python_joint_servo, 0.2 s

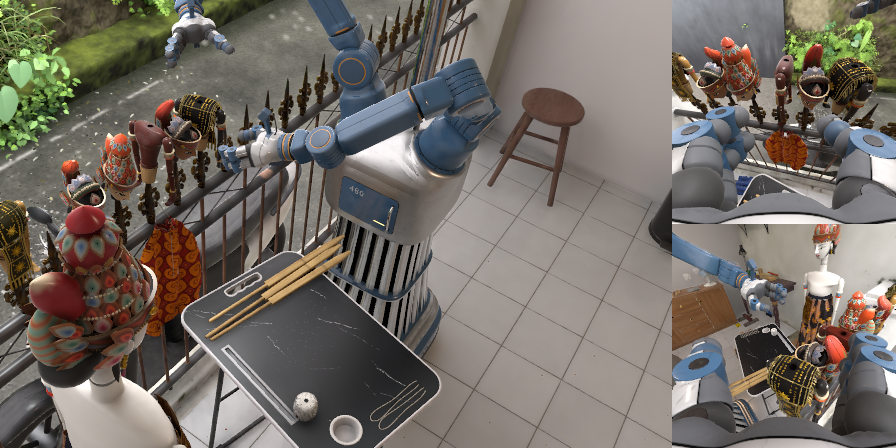R joints 71 12 15 96 58 91 -27, 380 -428 1229, 63 75 -21, 74 -66 -13, 115, tips 0 -72 116, 15 70 117, -15 70 117. L joints -7 46 20 91 64 31 -27, 541 -182 1158, 19 -92 -33, -98 -20 -1, 62, tips 0 43 116, 15 -41 117, -15 -41 117. Torso joints 215. Camera 1500 565 2086, -65 -32 -68, -53 84 11
right.servo_j([1.248, 0.210, 0.266, 1.671, 1.013, 1.590, -0.466])
right.gripper.move(0.115)
right.move_thumb(0.000, -0.072, 0.116)
right.move_index(0.015, 0.070, 0.117)
right.move_middle(-0.015, 0.070, 0.117)
left.servo_j([-0.118, 0.796, 0.351, 1.587, 1.117, 0.540, -0.464])
left.gripper.move(0.062)
left.move_thumb(0.000, 0.043, 0.116)
left.move_index(0.015, -0.041, 0.117)
left.move_middle(-0.015, -0.041, 0.117)
torso.move(0.215)

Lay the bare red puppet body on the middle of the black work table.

right.servo_j([1.247, 0.211, 0.266, 1.670, 1.013, 1.591, -0.466])
left.servo_j([-0.222, 0.912, 0.323, 1.449, 1.098, 0.476, -0.399])
left.move_index(0.015, -0.042, 0.118)
left.move_middle(-0.015, -0.042, 0.118)
